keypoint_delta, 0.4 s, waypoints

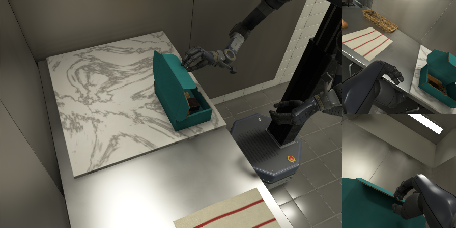R 79 780 887, -81 24 -54, -25 -97 -6, 15, tips 15 32 125, 23 60 125, 6 63 125, -10 40 66, -22 40 59. L 407 810 691, -68 51 52, 50 -19 84, 23, tips 15 -28 124, 24 -66 125, 6 -66 125, -10 -41 66, -22 -39 60. Base. Camera 986, 2 77 63, 100 -2 0

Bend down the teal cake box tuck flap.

R475479537542534476524552486i501500501m500495499r500500500l501500500 L444501495501480515498492509t500501500i500500500m500500500r500500500l501499499 B500500500
